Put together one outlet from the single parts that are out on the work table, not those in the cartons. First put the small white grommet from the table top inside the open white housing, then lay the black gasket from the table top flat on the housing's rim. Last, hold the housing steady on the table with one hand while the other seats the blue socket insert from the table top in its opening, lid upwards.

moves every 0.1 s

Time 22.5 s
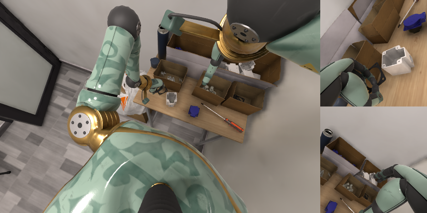C569 R529557295500600500559500581081t513490603i518589604m503590605e555519235 L496649326500600500416500445000t515468590i516456591m505462554e478552317

L515501493500516500500
L515501493500516500500
L514500493500516500500
L514500494500516500500
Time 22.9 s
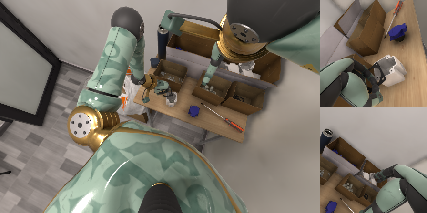C569 R529557295500600500559500581081t513490603i518589604m503590605e555519235 L502649324500600500405500468000t515468590i516456591m505462554e480552316

L514500494500516500500
L512501494500514500500
L510501495500511499500
L505500496
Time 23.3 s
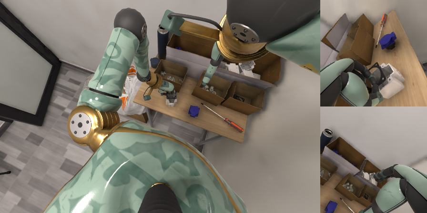C569 R529557295500600500559500581081t513490603i518589604m503590605e555519235 L508650322500600500401500489000t515468590i516456591m505462554e481553316

L502499497500501500500
hold
L500500498
hold
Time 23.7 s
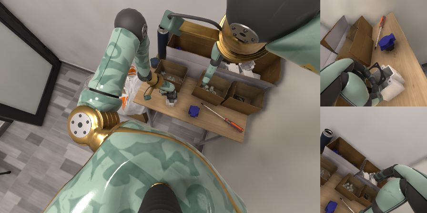C569 R529557295500600500559500581081t513490603i518589604m503590605e555519235 L508650322500600500401500490000t515468590i516456591m505462554e482553316

L499504497
L499508496501501500500
L500508497
L500506498500500500500
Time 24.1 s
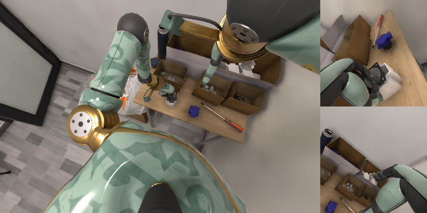C569 R529557295500600500559500581081t513490603i518589604m503590605e555519235 L508653321500600501400500491000t515468590i516456591m505462554e482555316

hold
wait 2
L500500498
Lt501498499i500502499
Lt500499500i500501500
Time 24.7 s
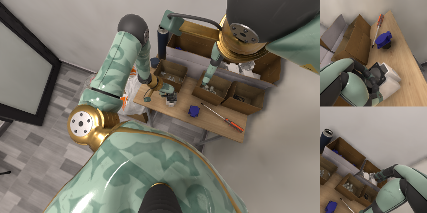C569 R529557295500600500559500581081t513490603i518589604m503590605e555519235 L508653321500600500400500491000t515468590i516456591m505462554e482556317

Lt500501500i500499500
Lt500502500i500498500
Lt500504500i500496500
Lt500504500i499493500m500501503
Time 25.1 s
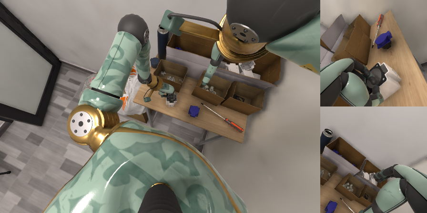C569 R529557295500600500559500581081t513490603i518589604m503590605e555519235 L508653321500600500400500491000t515470590i516453591m505462554e482556317

Lm500501506
Lt500502500m500501506
Lm500500505
hold
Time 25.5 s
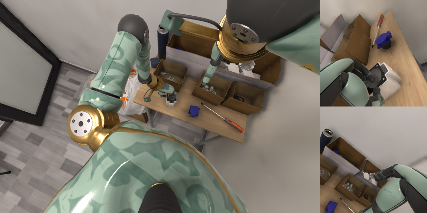C569 R529557295500600500559500581081t513490603i518589604m503590605e555519235 L508653321500600500400500491004t515473590i515448591m505464561e482556317

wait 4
L500500497
hold
hold
hold
Rm500499500
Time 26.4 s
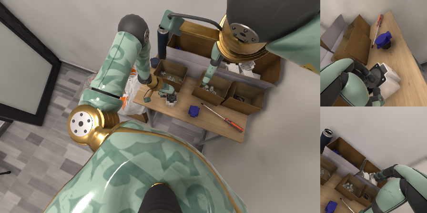C569 R529557295500600500559500581081t513490603i518589604m503590605e555519235 L508653321500600500400500491005t515473590i515448591m505463562e482556317

Ri498500500m500487500
Ri497500500m500460488
Ri496500500m501454471
Ri497500500m502465461
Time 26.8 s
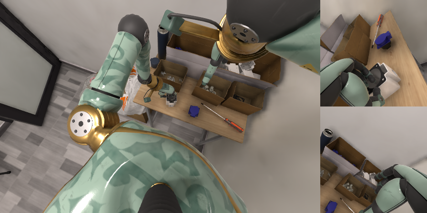C569 R529557295500600500559500581065t513490603i514589604m504545586e555519235 L508653321500600500400500491005t515473590i515448591m505463562e482556317

Rm502485469
Ri499500500
hold
hold
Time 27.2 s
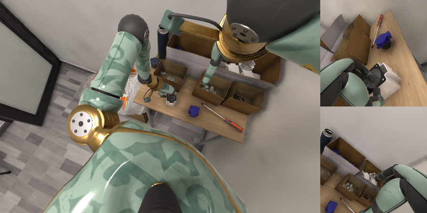C569 R529557295500600500559500581061t513490603i513589604m505537563e555519235 L508653321500600500400500491005t515473590i515448591m505463562e482556317

R501507499t500504501i500496501 L500492498500499500500
R502516499 L499485498499497499500
R505527500t500506501i500496501 L498486498496493496500
R506537501i500496501 L497491497493488493500
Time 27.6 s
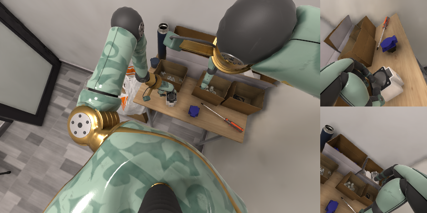C569 R531566295500600500559500581053t513495604i513584605m505537563e557521236 L507648321505600496402504482005t515473590i515448591m505463562e480552317

R506543502t500508502i500492502m500500498 L496495497492486492500
R506546502t500502500i500497500m500500499 L495498498492486492500
R507547502t500505501i500495501m500500499 L495500498492486492500
R507547502t500504500i500496500m500500497 L496500497492486492500
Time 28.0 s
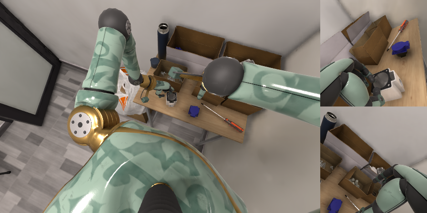C569 R533587297500600500559500581045t513500605i513578606m505537561e560525241 L506648320519597486409512460005t515473590i515448591m505463562e472555319

R507547502t500498499i500503499m500500501 L496500496492486493500
R507547501 L496500496493486493500
R507547501502498501500 L496500497493486492500
R507547502503496501500 L496499497492486492500
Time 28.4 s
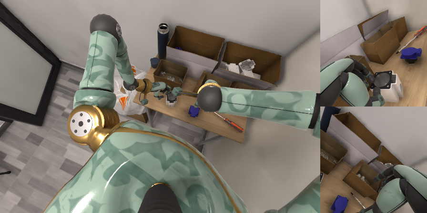C569 R536608299499600501557500582049t513498604i513582605m505537562e561533249 L504647319534592481422516440005t515473590i515448591m505463562e465559320

R508547502503493502500 L496500496492486492500
R508547502505491503500 L496500496492486492500
R508546502506490503500e517538511 L496500496492486493500
R507546502506488503500e520542507 L496500497493486493500
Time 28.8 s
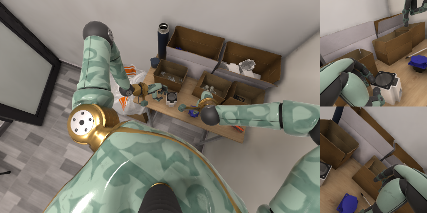C569 R540630300494600507545496589049t513497604i513582605m505537562e566547255 L503647318549585479439516422005t515473590i515448591m505463562e458563321

R507543502506488503500 L496500497493486492500
R507539501506490503500 L496500496492486492500
R505529500505493502500 L496501496492486492500
R503518499503495501500 L496502496492486492500
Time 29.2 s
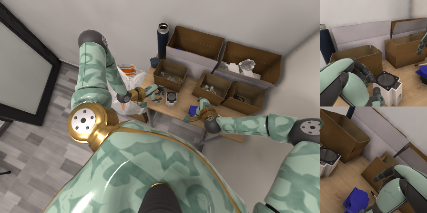C569 R542645301489599513532491594049t513497604i513582605m505537562e572563255 L501647317563575482460512409005t515473590i515448591m505463562e452569320

R501508499 L497503496492487492500
L497503497492487492500
L497504497493486493500
L498505497493486493500
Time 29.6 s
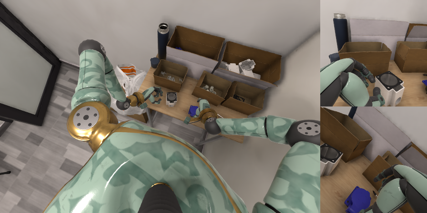C569 R542646301489598513531491595049t513497604i513582605m505537562e573565255 L501649316575565488481504402005t515473590i515448591m505463562e449575319

L499505497492486492500
L499505497492486492500
L499504497493488494500
L499503497495491495500
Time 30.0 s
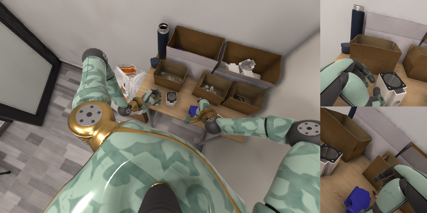C569 R542646301489598513531491595049t513497604i513582605m505537562e573565255 L500650316583556497501493400005t515473590i515448591m505463562e448582317

L499502498497494497500
L500500499499498499500
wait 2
L500500498i499500501
Lt500503504i499496506m500500504
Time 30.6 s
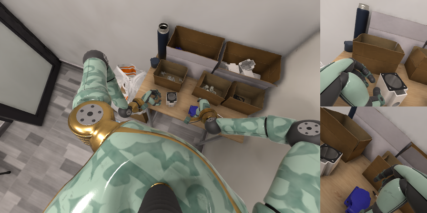C569 R542646302489598513531491595049t513497604i513582605m505537562e573565255 L500651316584554499504491400005t515473590i515448591m505463562e448583317

Lt500513512i498485513m499499517
Lt500524514i499473513m498481536
Lt499531509i503470506m498454538
Lt499525502m498455524
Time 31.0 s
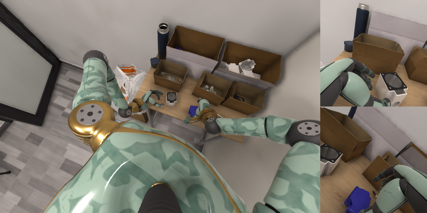C569 R542646302489598513531491595049t513497604i513582605m505537562e573565255 L500651316584554499504491400050t514496605i514421606m503447598e448583317

Lt498514498i504490498m500466507
Lt499506498m500483500
hold
hold
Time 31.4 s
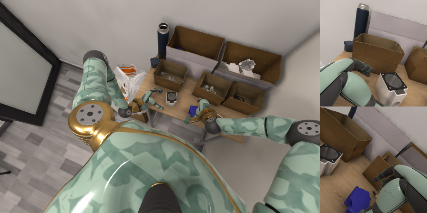C569 R542646302489598513531491595049t513497604i513582605m505537562e573565255 L500651316584554499504491400081t513510603i518411604m503411605e448583317

hold
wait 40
R501504499502499505500 L506503501
R501510499503499510500 L512507503
R502515498503499511500 L516510503
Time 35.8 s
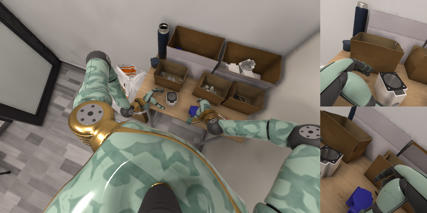C569 R542648302481597515531491595049t513497604i513582605m505537562e576569253 L503652317584554499504492400081t513511603i518411604m503410605e451584317

R503518498503499509500 L518511503
R502517498502499505500 L515510501
R500512498 L510507500
R499506498 L504503500
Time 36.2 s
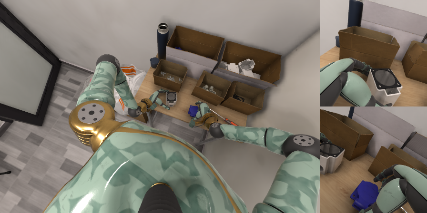C569 R542655302472594518531491595049t513497604i513582605m505537562e578577250 L509657318584554499504491400081t513511603i518411604m503410605e455588317

hold
hold
R500500499
hold
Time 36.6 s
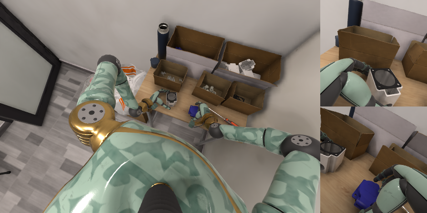C569 R542656302473595518531491595049t513497604i513582605m505537562e578577250 L509657318584554499504491400081t513511603i518411604m503410605e456588317

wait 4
Rt500503500i500496500
Rt500506500i500494500
Ri500494500
Rt500505500i500494500
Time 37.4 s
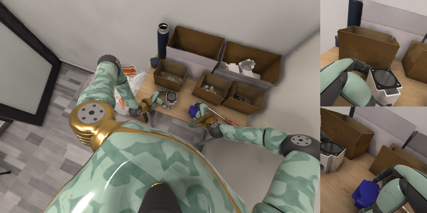C569 R542656302473595518531491595042t513502604i513576605m505537562e578577250 L509657318584554499504491400081t513511603i518411604m503410605e456588317

Rt500505500i500494500
Rt500505500i500494500
Rt500501500i500498500
Rt500504500i500495500m500500499
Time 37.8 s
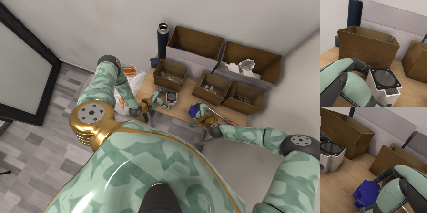C569 R542656302473595518531491595037t513505604i513572605m505537562e578577250 L509657318584554499504491400081t513511603i518411604m503410605e456588317

Rt500506500i500493500m500500497
Rt500508500i500492500
Rt500508500m500500497
Rm500500497
hold
Rm500500497
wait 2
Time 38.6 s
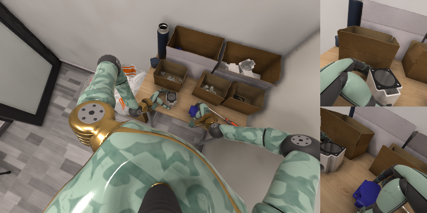C569 R542656302473595518531491595036t513506604i513571605m506537556e578577250 L509657318584554499504491400081t513511603i518411604m503410605e456588317

R500499499
hold
Rm500500499
hold
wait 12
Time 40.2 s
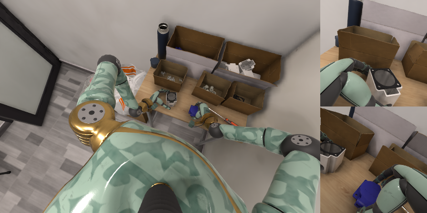C569 R542656302473595518531491595036t513506604i513571605m506537555e578577250 L509657318584554499504491400081t513511603i518411604m503410605e456588317

R500492499 L501501499t500490502i500509501m500505500
R500483499 L503502500
R497471500500499500500 L503502501t500491501i500507501m500505500
R492463503500497500500 L503502501t500495500i500505500m500505500
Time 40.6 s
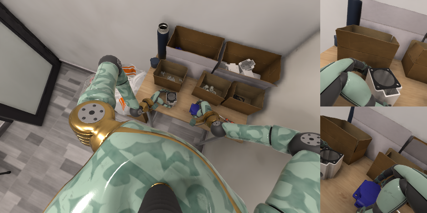C569 R541648302473595518530491595036t513506604i513571605m506537555e579570250 L510657319584554499504492400072t513502605i518420605m503415605e457589317

R481471511500491500500 L503502501t500496500i500505500m500505500
R469484519500486500500 L503501500t500495500i500504500m500505500
R464493523500483500500 Lt500495500i500505500m500505500
R464499524499483500500 Lt499500500i500501500m500505500
